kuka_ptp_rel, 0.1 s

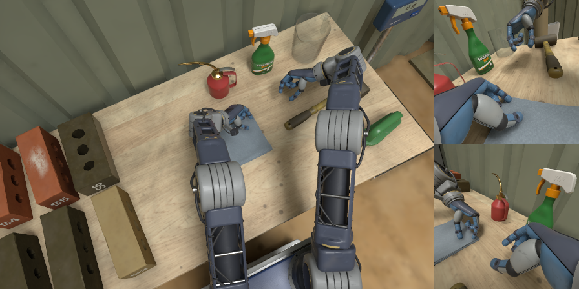R joints 24 52 -23 72 69 86 -71, 731 -330 984, -22 61 -76, 94 34 0, 18, tips 12 18 104, 13 60 106, 5 37 62, -8 34 55. L joints -23 50 -11 86 -96 -53 102, 726 -186 914, -36 -45 -82, -70 71 -8, 14, tips 14 -20 104, 13 -58 106, 5 -36 62, -9 -33 56. Torso joints 514. Camera 323 60 1908, 35 -11 -93, -43 -90 -6

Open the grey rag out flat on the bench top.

L: PTP_REL {A1 0.08, A2 -0.12, A3 -0.01, A4 0.19, A5 -0.01, A6 -0.06, A7 -0.12}
L: GRIP(9.9)
L: SET_thumb({thumb_x 1.1, thumb_y -4.2, thumb_z 0.0})
L: SET_index({index_x 0.0, index_y 3.9, index_z 0.0})
L: SET_ring({ring_x 0.0, ring_y 0.0, ring_z -1.1})
